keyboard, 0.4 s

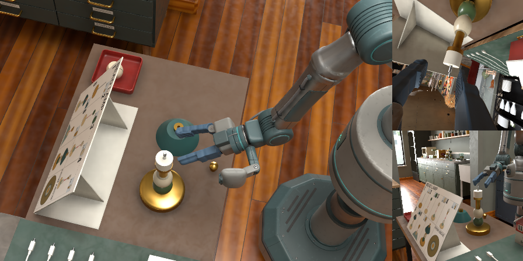R 71 1222 584, -88 44 -17, 19 0 -98, 62. Base. Camera 2241, 7 88 48, 100 -8 0

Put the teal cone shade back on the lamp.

> d5 f18 w42 i2 e4 l14 x13
